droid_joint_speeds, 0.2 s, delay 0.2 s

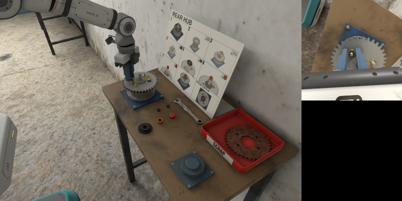R joints -14 41 80 0 59 -115, 667 154 97, -1 0 -100, 77 63 0, 19. Torso joints 483. Base. Camera 498 -594 605, 25 72 -65, 93 -36 -4

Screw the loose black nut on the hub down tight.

[0.00, 0.02, -0.03, 0.01, 0.00, 2.23, 0.91, 0.000, 0.000, 0.000, 0.00]
